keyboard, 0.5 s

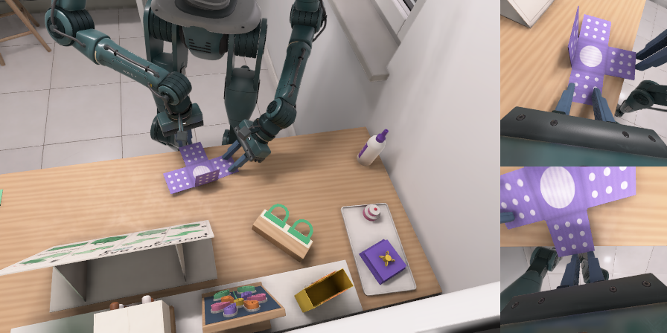R -126 796 523, 2 100 -6, -91 -1 -42, 16. L 9 796 461, -59 76 -28, -42 0 91, 33. Base. Camera 812, 7 87 49, 100 -8 0

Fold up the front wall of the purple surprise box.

R> d7 r27 s17 k7 l3 L> x1
